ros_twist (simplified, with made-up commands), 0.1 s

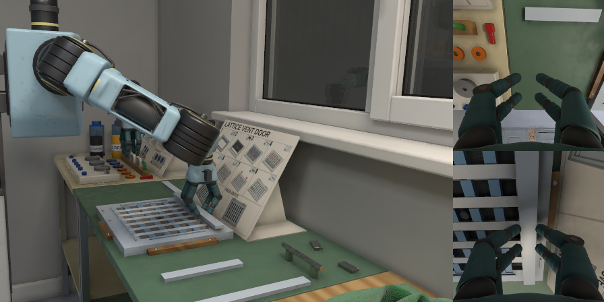R 431 -77 43, 0 2 -100, 100 -1 0, 21, tips 19 -18 130, 19 18 131, -19 19 131, -19 -18 130. L 353 374 136, 0 0 -100, 0 -100 0, 21, tips 19 19 131, 19 -19 131, -19 -19 131, -19 19 131. Base. Camera -47 -1134 421, 46 87 -18, 89 -46 3

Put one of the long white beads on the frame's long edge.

right_twist: {linear: {x: -0.005, y: -0.001, z: 0.000}, angular: {x: 0.00, y: 0.00, z: 0.00}}
right_gripper: {position: 0.006}
right_thumb: {thumb_x: 0.000, thumb_y: 0.000, thumb_z: 0.000}
right_index: {index_x: 0.000, index_y: 0.000, index_z: 0.000}
right_middle: {middle_x: 0.000, middle_y: 0.000, middle_z: 0.000}
right_ring: {ring_x: 0.000, ring_y: 0.000, ring_z: 0.000}
left_twist: {linear: {x: 0.000, y: 0.000, z: 0.000}, angular: {x: 0.00, y: 0.00, z: 0.00}}
left_gripper: {position: 0.022}
left_thumb: {thumb_x: 0.000, thumb_y: 0.000, thumb_z: 0.000}
left_index: {index_x: 0.000, index_y: 0.000, index_z: 0.000}
left_middle: {middle_x: 0.000, middle_y: 0.000, middle_z: 0.000}
left_ring: {ring_x: 0.000, ring_y: 0.000, ring_z: 0.000}
cmd_vel: {linear: {x: 0.000, y: 0.000}, angular: {z: 0.00}}
